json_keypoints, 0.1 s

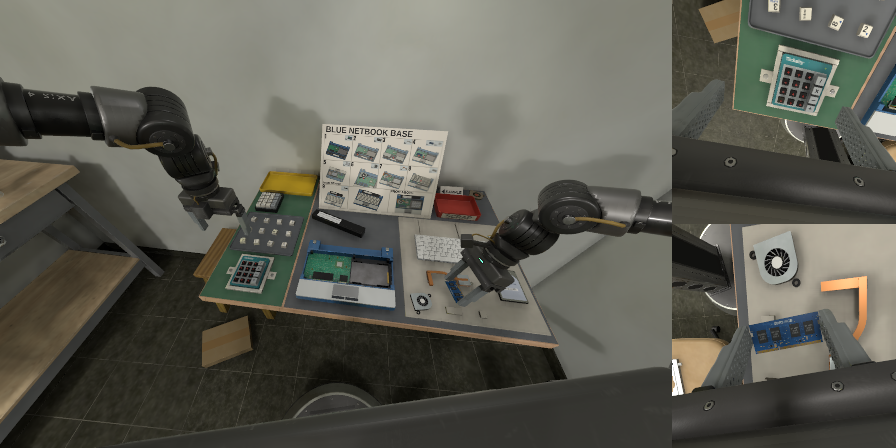R 356 -349 65, -12 41 -90, 99 -6 -16, 66. L 545 238 166, 0 0 -100, -24 -97 0, 110. Base. Camera 128 -9 608, 67 -7 -74, -11 -99 0
{"right": {"points": [370.7, -398.8, 173.3, 314.0, -346.5, 71.7, 399.0, -351.6, 58.2]}, "left": {"points": [545.4, 237.5, 285.9, 529.7, 174.6, 165.8, 560.4, 301.0, 166.0]}, "base": [0.0, 0.0, 0.000]}

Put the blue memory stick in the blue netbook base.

{"right": {"points": [383.2, -320.8, 177.6, 344.4, -266.5, 70.7, 413.9, -296.1, 57.9]}, "left": {"points": [545.8, 237.8, 285.6, 530.0, 174.9, 165.5, 560.7, 301.2, 165.7]}}
